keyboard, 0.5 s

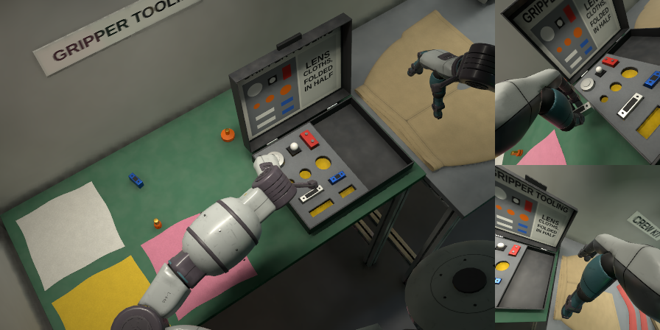R 416 1162 866, 0 100 0, -27 0 96, 119, tips 21 -14 152, 30 130 154, 6 130 155. L 7 1379 707, 0 100 0, 26 0 -97, 13, tips 22 -40 153, 30 -74 155, 6 -74 154. Base. Camera 1490, -4 87 49, 100 4 0

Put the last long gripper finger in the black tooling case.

L> d95 f4 s21 q11 j1 x13
